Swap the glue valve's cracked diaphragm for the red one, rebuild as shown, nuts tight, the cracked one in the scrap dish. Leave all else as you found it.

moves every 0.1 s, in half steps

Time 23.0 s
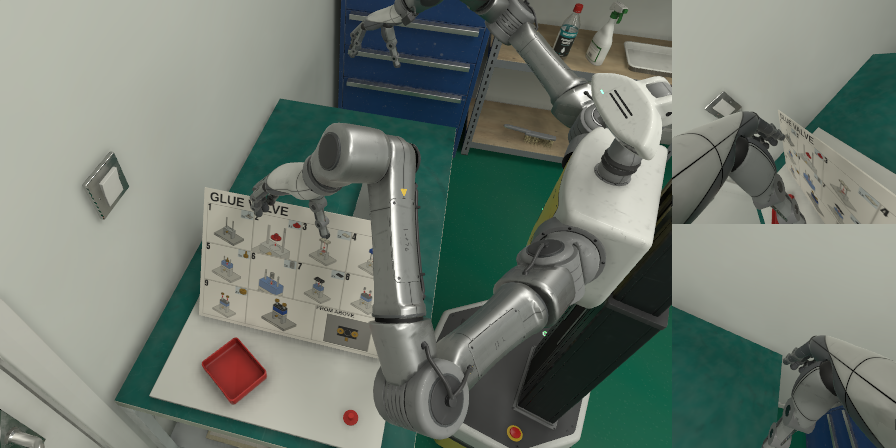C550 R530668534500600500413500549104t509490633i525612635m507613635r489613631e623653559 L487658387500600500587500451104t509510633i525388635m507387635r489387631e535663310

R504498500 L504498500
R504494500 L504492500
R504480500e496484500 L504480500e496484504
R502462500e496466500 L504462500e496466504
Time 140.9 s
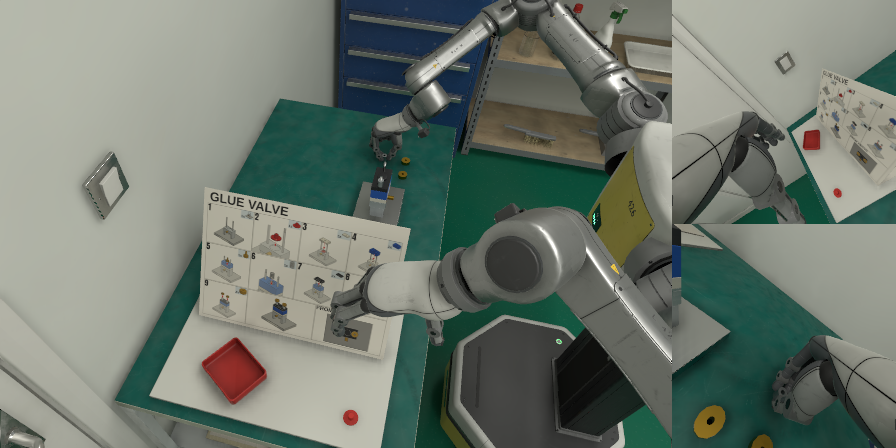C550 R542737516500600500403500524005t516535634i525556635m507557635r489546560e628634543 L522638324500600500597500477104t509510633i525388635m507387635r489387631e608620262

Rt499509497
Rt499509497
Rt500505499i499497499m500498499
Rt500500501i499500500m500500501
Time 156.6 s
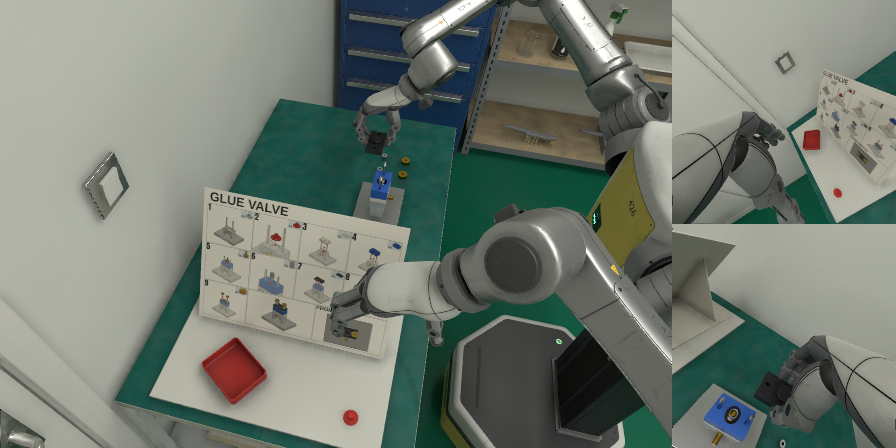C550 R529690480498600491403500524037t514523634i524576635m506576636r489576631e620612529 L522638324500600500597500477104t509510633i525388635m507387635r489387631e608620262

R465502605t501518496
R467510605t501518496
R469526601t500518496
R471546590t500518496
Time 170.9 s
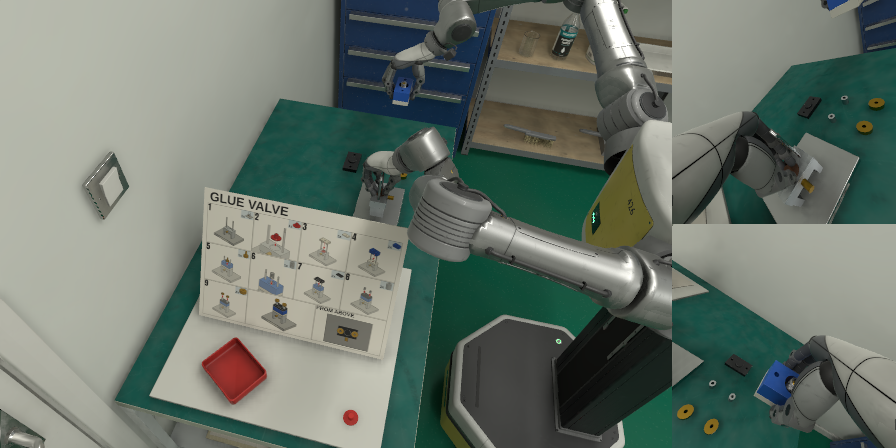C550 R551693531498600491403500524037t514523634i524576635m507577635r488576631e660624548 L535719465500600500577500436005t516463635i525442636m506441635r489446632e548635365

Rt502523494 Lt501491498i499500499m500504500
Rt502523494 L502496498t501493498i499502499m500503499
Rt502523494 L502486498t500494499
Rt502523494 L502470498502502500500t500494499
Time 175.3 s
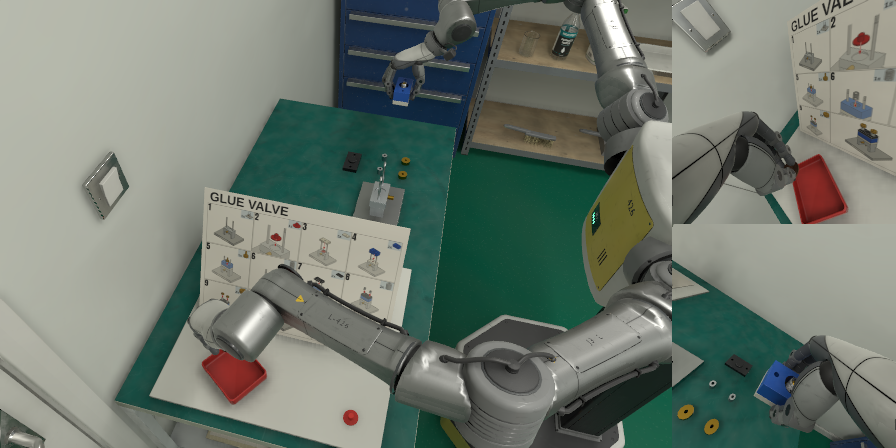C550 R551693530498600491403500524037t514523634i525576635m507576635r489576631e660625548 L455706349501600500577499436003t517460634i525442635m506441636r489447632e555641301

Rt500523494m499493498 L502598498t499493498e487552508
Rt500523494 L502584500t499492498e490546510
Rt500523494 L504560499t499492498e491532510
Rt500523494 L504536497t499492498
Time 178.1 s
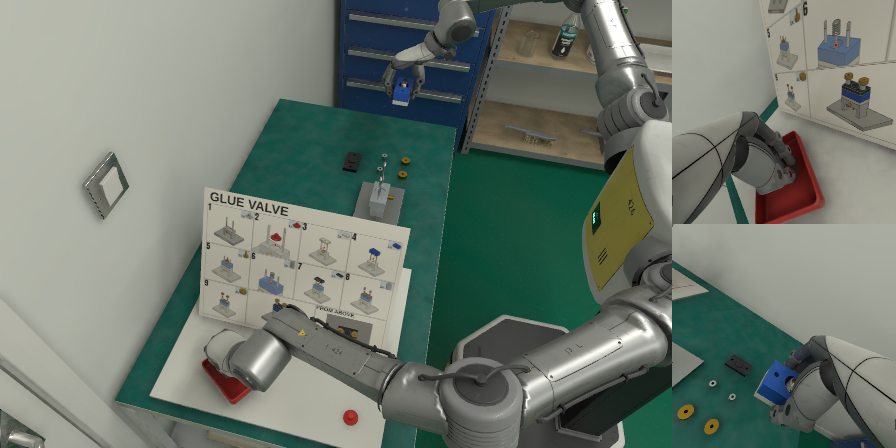C550 R551693531498600491403500524037t514523634i524576635m506576635r489576631e660624548 L456734351500600501577500436003t517460635i525442635m506442636r489447632e553656302

Rt499523494 Lt500500499i500499500m500499500
Rt499523494 Lr500499500
Rt499523494 Lt500501500
Rt499523494 Li500499500m500499500r500498500
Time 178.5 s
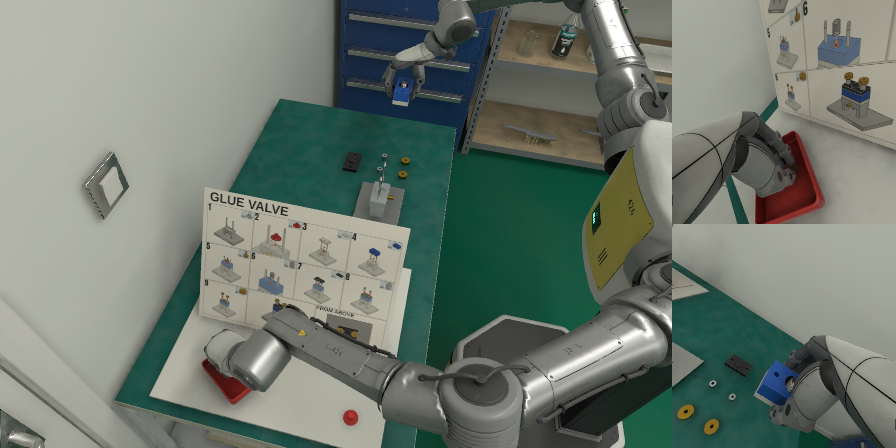C550 R551693530498600491403500524037t514523634i524576635m506576635r489576631e660624548 L456734351500600501577500436005t516462634i525441635m506441635r489446631e553656302

Rt499523494 Lt500502500i500498500m500498500r500497500
Rt499523494 Lt499505500i500494500m500493500r500494500
Rt499523494 L502498500500498500500t499508500i500490500m500487500r500490500
Rt499523494 L502492500t499506500m500488500r500490499
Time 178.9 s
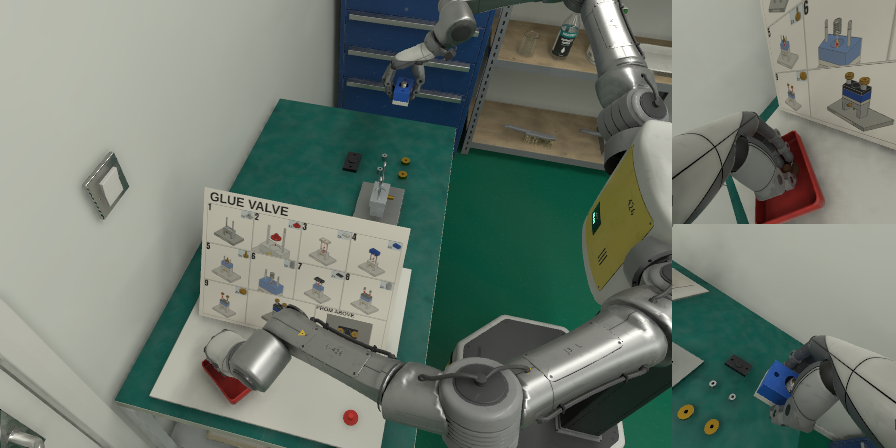C550 R551693530498600491403500524037t514523634i524576635m506576635r489576631e660624548 L456734351500600501578500437020t515468634i525433635m506431635r489438631e553656302

Rt499523494 L502482500m500493500r500488500
Rt499523494 L504462497m500499500r500492500
Rt499523494 L506442497m500502500e502470500
Rt499523494 L517438493e510462488
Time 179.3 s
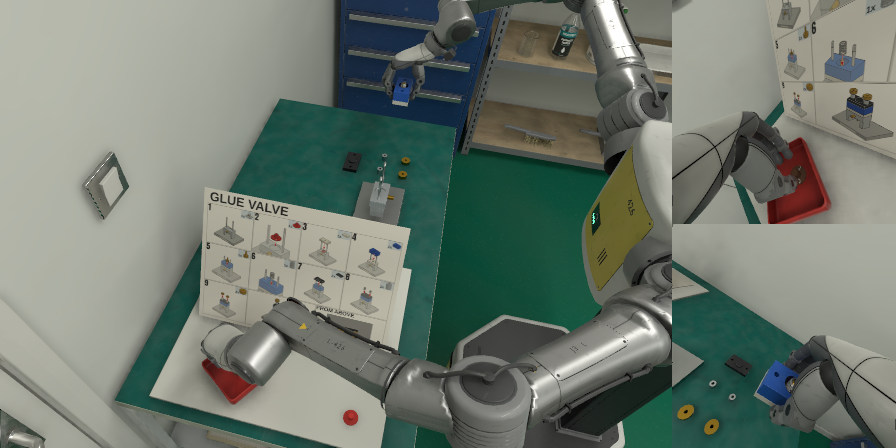C550 R551693530498600491403500524037t514523634i524576635m506576635r489576631e660624548 L456725351500600501578501437024t515470634i525430635m506429635r489429631e553652301

Rt499523494 L536448486e518460473
Rt499523494 L558468474
Rt499523494 L579484464
Rt499523494 L592496458
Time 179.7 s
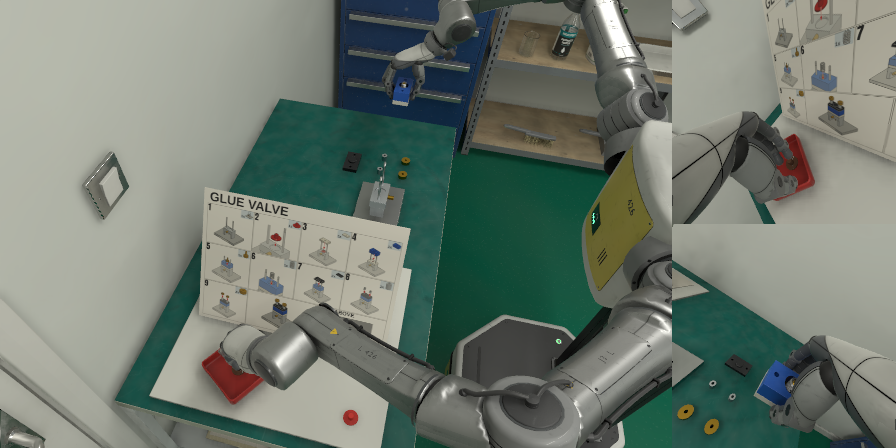C550 R551693530498600491403500524037t514523634i524576635m506576635r489576631e660625548 L469720345499600500578501437024t515470634i525430635m506429635r489429631e561643291

Rt499523494 L598500457500502498500
Rt499523494 L600500456t500499500
Rt499523494 L600500456e566480438
Rt499523494 L600500456e569482441
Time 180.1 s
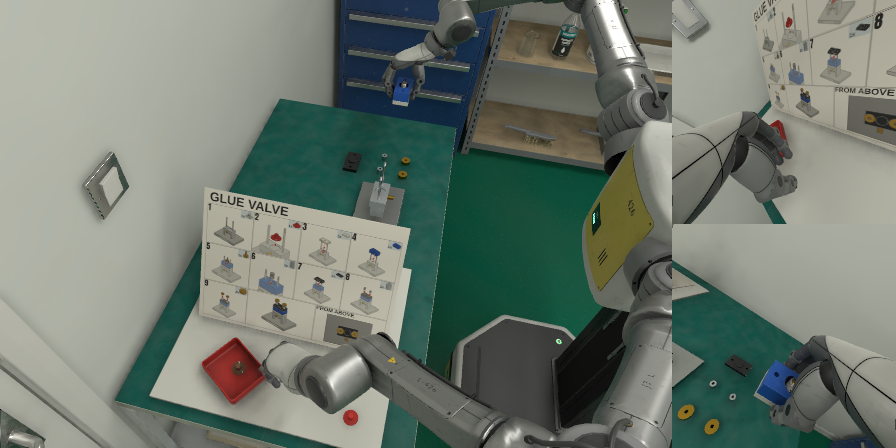C550 R551693530498600491403500524037t514523634i524576635m506576635r489576631e660625548 L489720337499600500577500437024t515469634i525430635m506429635r489429631e575639276

Rt499523494i500488497 L598500457e572486445
Rt499523494 L596502457e572490449
Rt499523494 L594504459
Rt499523494m500493497 L579518466
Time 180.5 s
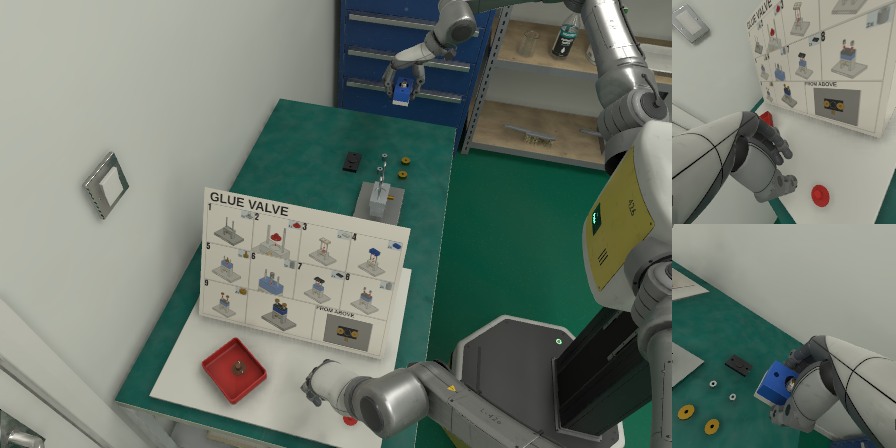C550 R551693530498600491403500524037t514523634i526576635m506576635r489576631e660624548 L508720328500600500577500437023t515469634i525430635m506429635r489429631e591636264

Rt499523494r499496499 L555534476
Rt499523494 L532542486
Rt499523494m500493498 L513536494
Rt499523494 L506522499
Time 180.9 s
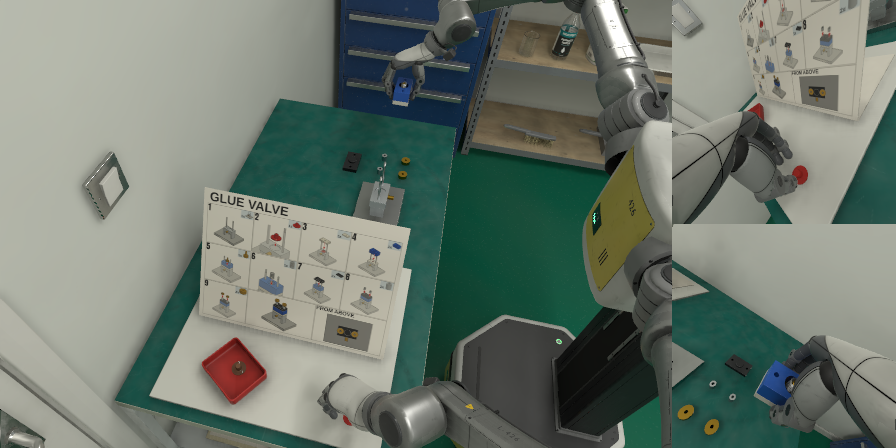C550 R551693530498600491403500524037t514523634i526576635m506576635r488576631e660624548 L513728326500600500577500436023t515469634i525430635m506429635r489429631e596638262

Rt499523494
Rt499523494
Rt499523494
Rt499523494
Rt499523494
Rt499523494
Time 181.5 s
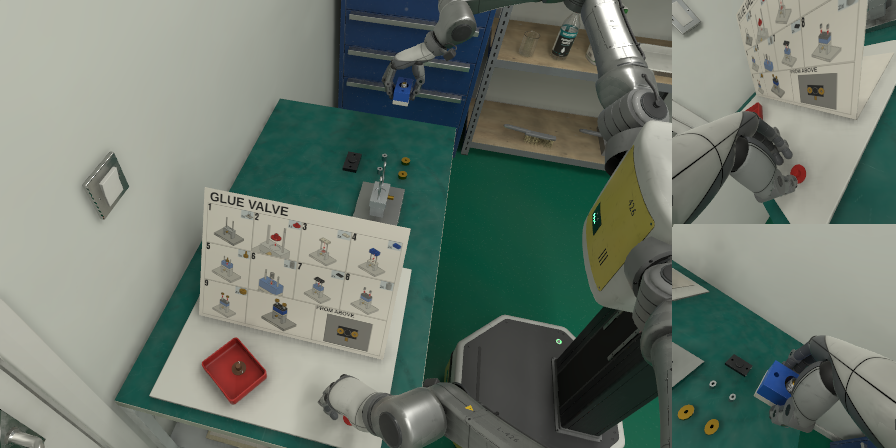C550 R551693530498600491403500524037t514523634i526576635m507576635r488576631e660624548 L514729326501600500577500436023t515469634i525430635m506429635r489429631e595638262

Rt499523494i498488497 L500498500
Rt499523494
Rt499523494
Rt499523494r501496499
Rt499523494
Rt499523494 L502500500
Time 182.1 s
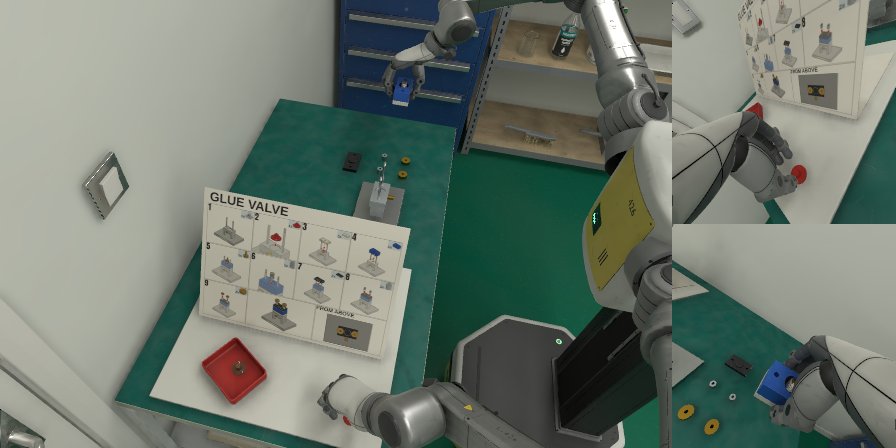C550 R551693530498600491403500524037t514523634i525576635m507576635r489576631e660624548 L513728326500600500577500436023t515469634i525430635m506429635r489429631e595638262

Rt498523494 L502506502500500502500
Rt498523494 L500514502
Rt498523494 L502522502
Rt498523494 L502526502
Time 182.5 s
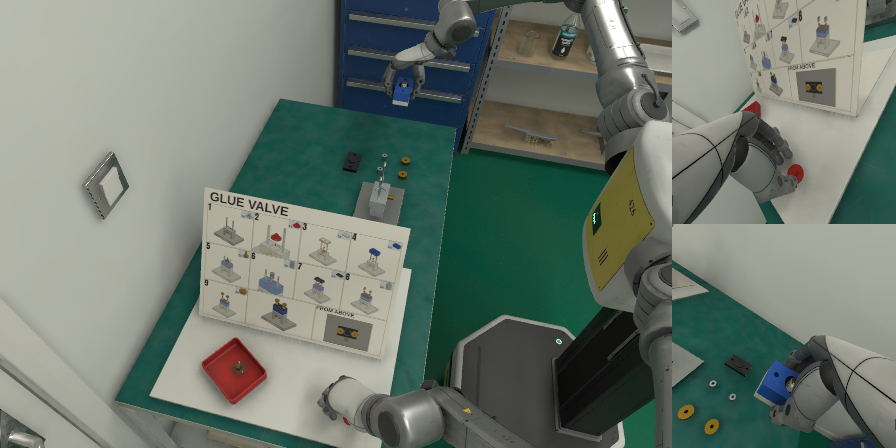C550 R551693530498600491403500524037t514523634i525576635m507576635r489576631e660624548 L513732327500600500577500436023t515469634i525430635m506429635r489429631e594640262

Rt498523494 L502522500
Rt498523494 L502516500
Rt498523494
Rt498523494
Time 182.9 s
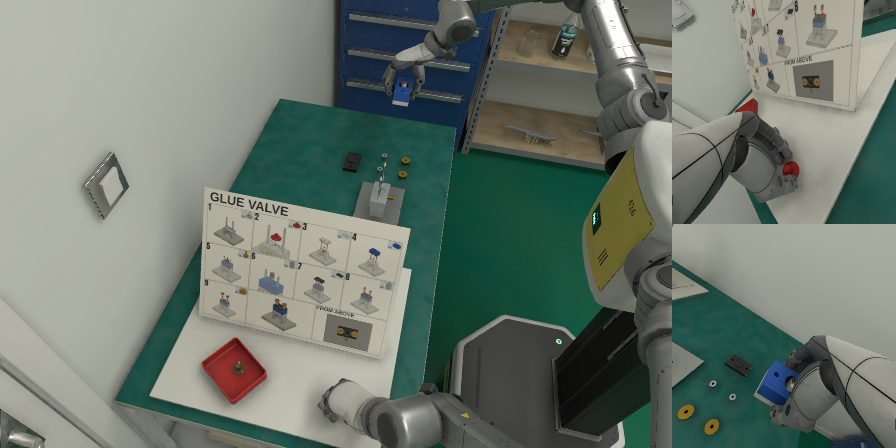C550 R551693530498600491403500524037t514523634i525576635m507576635r489576631e660624548 L513735327500600500577500436023t515469634i525430635m506429635r489429631e593642262

Rt498523494
Rt498523494
Rt498523494
Rt498523494 Li500499500
Rt498523494 Lt501496500i500503500m500504500r500503500
Rt498523494 Lt501495500m500505500r500505500
Rt498523494 Li499504500m500505500
Rt498523494 Lt501496500i499504500m500505500r500505500
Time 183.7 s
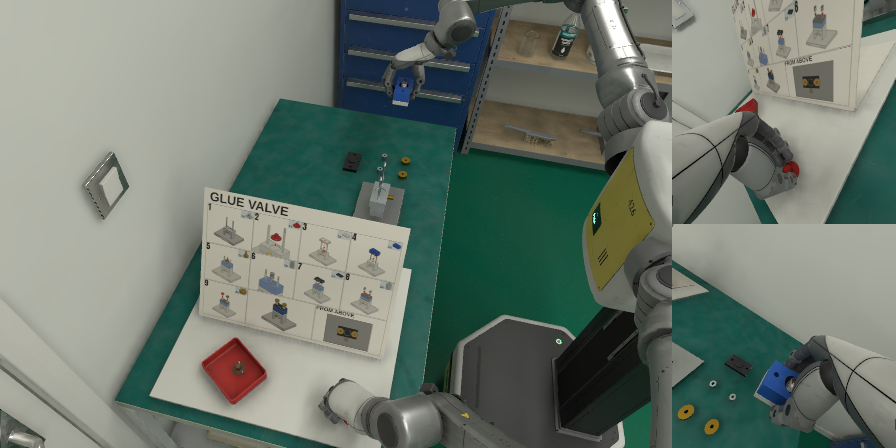C550 R551693530498600491403500524037t514523634i525576635m507576635r489576631e660624548 L513735327500600500577500436015t516465634i525433635m506434635r489433631e593642262

Rt498523494 Lt501496500i500504500m501500500r500505500
Rt498523494 Lt500501500i500504500r500505500
Rt498523494 Li500504500m500500499r500505500
Rt498523494 Li500504501r500505500
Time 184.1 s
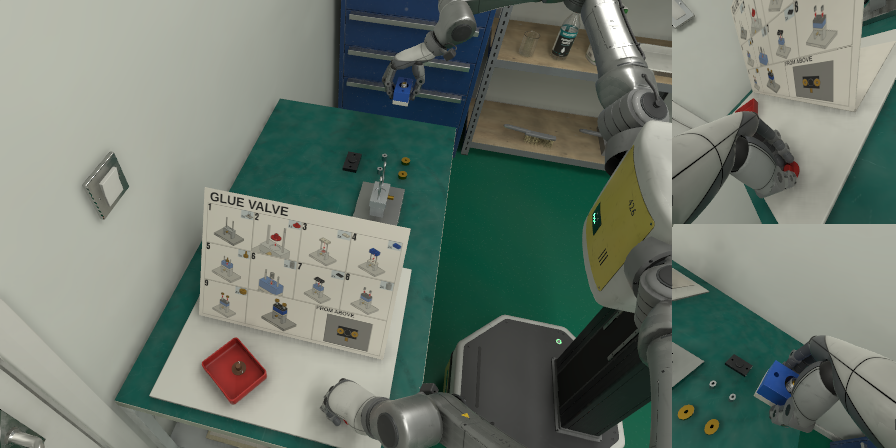C550 R551693530498600491403500524037t514523634i525576635m507576635r489576631e660624548 L513735327500600500577500436013t516465634i525437635m507434635r489439631e593642262

Rt498523494 Li500504500r500505500
Rt498523494 Li500506500r500504500
Rt498523494 Lt500497499i500503499r500501500
Rt498523494 Lt501492498i499504498m500501499
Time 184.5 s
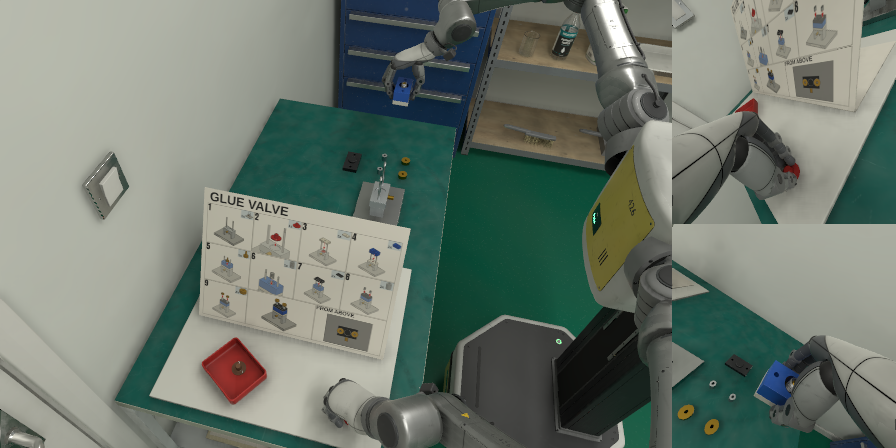C550 R551693530498600491403500524037t514523634i525576635m507576635r489576631e660624548 L513735327500600500577500436012t516466634i525441636m506434635r489444631e593642262

Rt498523494 Lt501494499i499502499m500501500r500499500
Rt498523494 Li499503499
Rt498523494 L502492500
Rt498523494 L502480500t500495499i499505498m500501500r500501500
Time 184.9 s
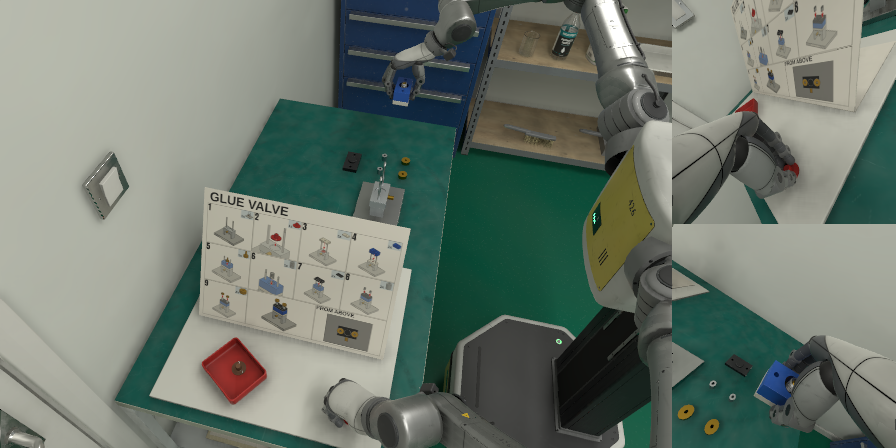C550 R551693530498600491403500524037t514523634i525576635m507576635r489576631e660624548 L513735327500600500577500436010t516463634i525440636m506435635r489443631e593641262

Rt498523494 L502456500
Rt498523494 L502430498t500495499
Rt498523494 L502408500t500494498i499506498
Rt498523494 L502394502m500501500
